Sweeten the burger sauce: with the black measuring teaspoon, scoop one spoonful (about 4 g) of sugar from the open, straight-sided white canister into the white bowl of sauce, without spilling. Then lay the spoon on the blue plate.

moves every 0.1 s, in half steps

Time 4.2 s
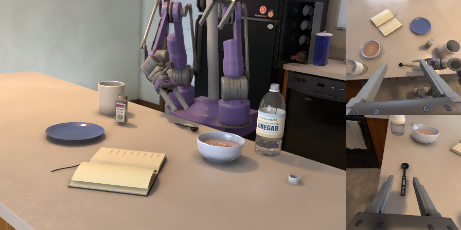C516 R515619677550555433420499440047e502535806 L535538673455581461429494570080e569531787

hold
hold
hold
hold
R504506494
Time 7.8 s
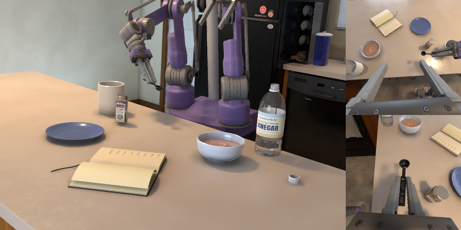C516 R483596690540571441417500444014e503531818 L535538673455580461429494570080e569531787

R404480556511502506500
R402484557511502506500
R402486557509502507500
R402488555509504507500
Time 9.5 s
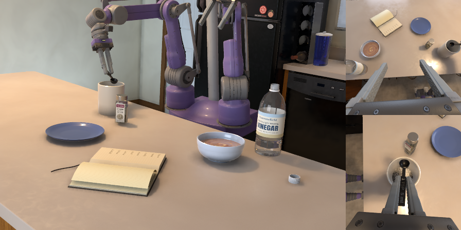C516 R440595715528585456416500446014e497533816 L535538673455581461429494570080e569531787

R499526498527500517500
R500526500529500518500
R500524500529500518500
R500520500529500518500
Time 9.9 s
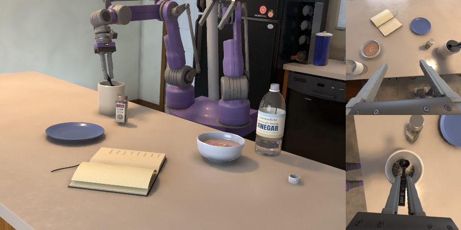C516 R440600715518594472415500447014e495534812 L535538673455581461429494570080e569531787

R500518500529500518500
R499516503529500518500
R497512503529500518500
R499508503528500519500
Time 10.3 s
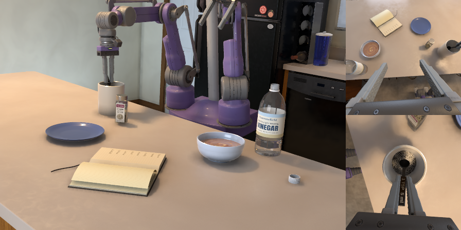C516 R440604715503600496415500447014e494537805 L535538673455581461429494570080e569531787

R501510502528500519500
R500512500528500519500
R498518501527500517500
R498526501526500515500
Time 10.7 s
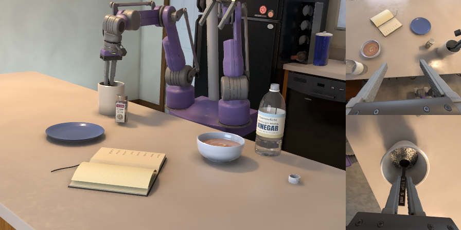C516 R440606715490598516415500447014e493540798 L535538673455581461429494570080e569531787

R500534500523500512500
R502538499517500510500
R505536491
R510530483497500499500
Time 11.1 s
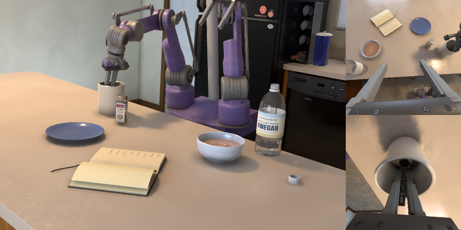C516 R440614715482594528415500447014e492543792 L535538673455581461429494570080e569531787

R514520481489500494500
R514512481485500491500
R516506476485500491500
R516506471485500489500
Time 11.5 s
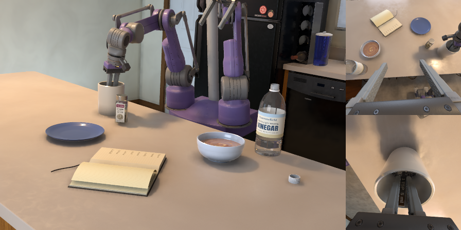C516 R443616711487597520415500447014e493543793 L535538673455580461429494570080e569531787

R512504477485500489500
R506498489485500491500
R502496499485500491500
R499496503483500490500
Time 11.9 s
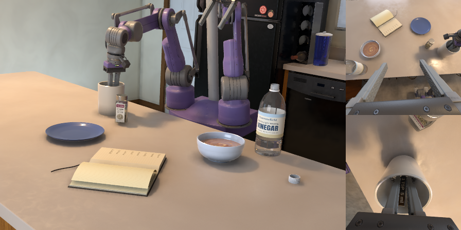C516 R445617708493599511415500447014e493542795 L535538673455581461429494570080e569531787

R497496503483500490500
R498494505485500491500
R496490506485500491500
R496486506485500489500
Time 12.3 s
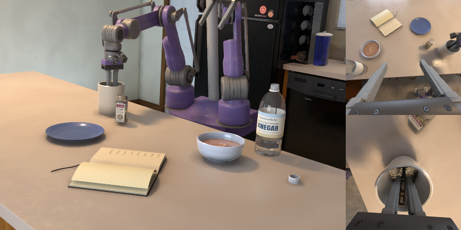C516 R444615709501600498415500447014e493539801 L535538673455581461429494570080e569531787

R494480507482500488500
R497476508479500487500
R495474509477500486500
R495476509476500484500
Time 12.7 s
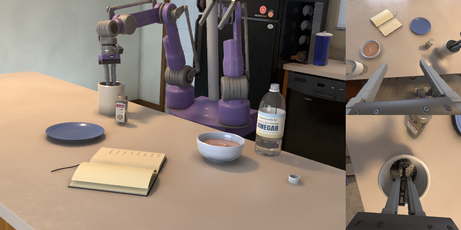C516 R443611710510598484415500447014e494536807 L535538673455581461429494570080e569531787

R495478509475500482500
R497480508473500483500
R494482507471500482500
R495482509471500482500
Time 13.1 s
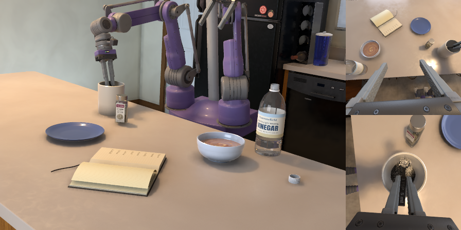C516 R442606712522591465415500447014e495534812 L535538673455580461429494570080e569531787

R495484509471500482500
R495486509471500482500
R493486509471500482500
R492484512472500481500
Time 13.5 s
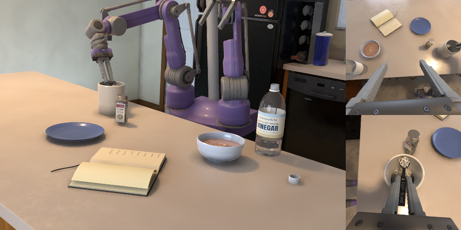C516 R441603714533577446415499447014e496533816 L535538673455580461429494570080e569531787

R492482512473500483500
R492482512477500486500
R491480515487498490500
R491478515496498495500
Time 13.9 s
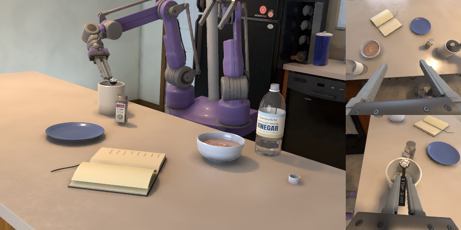C516 R439599717540565435415500447014e495533817 L535538673455580461429494570080e569531787

R495484509
hold
R500500500
hold
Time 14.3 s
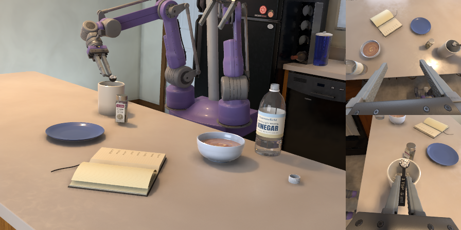C516 R438597718541564435416500447014e495533817 L535538673455580461429494570080e569531787

hold
hold
hold
R509498492
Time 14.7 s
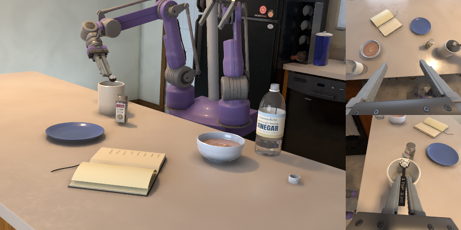C516 R438597718541564435416500447014e495533817 L535538673455581461429494570080e569531787

R518494481500502500500
R532490467
R543484453498502501500
R557480439498504501500
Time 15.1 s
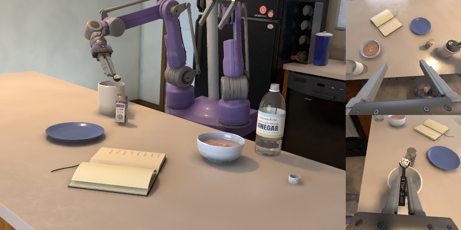C516 R444595712540564435415500447014e497533818 L535538673455581461429494570080e569531787

R566476431500504500500
R572476424500504500500
R573476421500504500500
R575480420499504498500
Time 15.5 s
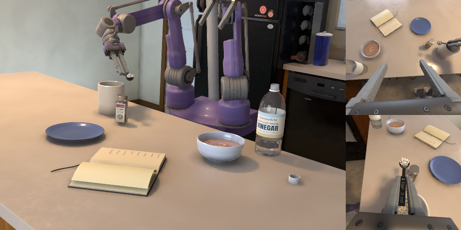C516 R459590696538564434413500450014e500532817 L535538673455581461429494570080e569531787

R575484420497504499500
R577488420498504501500
R577492420500506500500
R577496420500506500500
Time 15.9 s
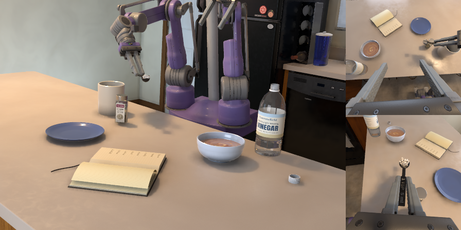C516 R476587678536564432412500453014e500533813 L535538673455581461429494570080e569531787

R577500420
R577504420498504501500
R576508418497506499500
R575512420499506498500
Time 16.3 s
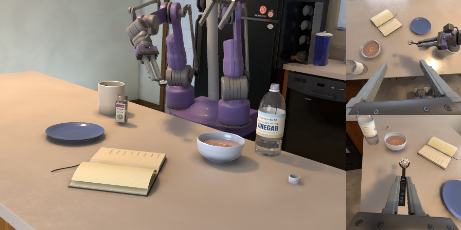C516 R492588661534564431410500456014e500536804 L535538673455581461429494570080e569531787

R575516420500504500500
R575520420500504500500
R575526420500506500500
R574530423
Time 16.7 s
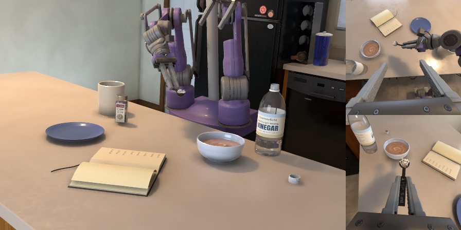C516 R508592644531564430409500459014e502542790 L535538673455581461429494570080e569531787

R574532423498504501500
R572536424498504501500
R570542425500506500500
R567544428
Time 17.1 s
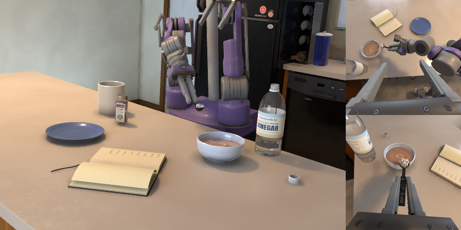C516 R524600627529564429407500462014e507552776 L535538673455581461429494570080e569531787

R562546432500504500500
R554542442
R544536455497502499500
R530526468
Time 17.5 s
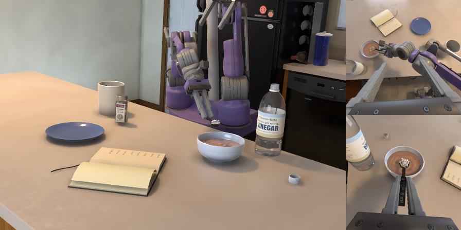C516 R536609615528564428407500464014e513566764 L535538673455581461429494570080e569531787

R520518481500502500500
R511510489
R503504497
hold
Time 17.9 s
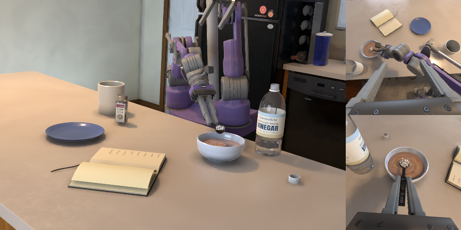C516 R539612612527564428406500465014e515570761 L535538673455581461429494570080e569531787

hold
hold
R500500500500498504500
R497500499498496512500
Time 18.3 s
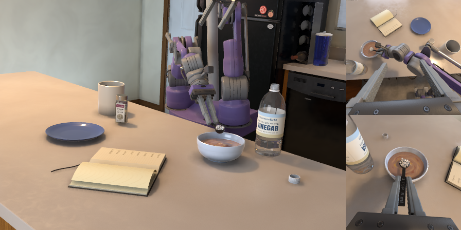C516 R538612612527564428407499464014e515570761 L535538673455581461429494570080e569531787

R497500499497494519500
R497502499498492525500
R497504497496492532500
R497504497496490536500
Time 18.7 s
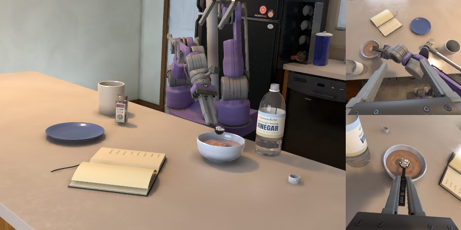C516 R538612612519567428410482460014e517571760 L535538673455581461429494570080e569531787

R497504497496490536500
R497506497496490536500
R497506497496490536500
R497506497497490538500
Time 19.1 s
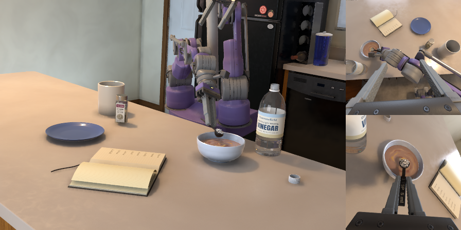C516 R537613611506568427422457454014e520572760 L535538673455581461429494570080e569531787

R497504497497490538500
R499500498496490536500
R499498498496490536500
R499496498496490536500
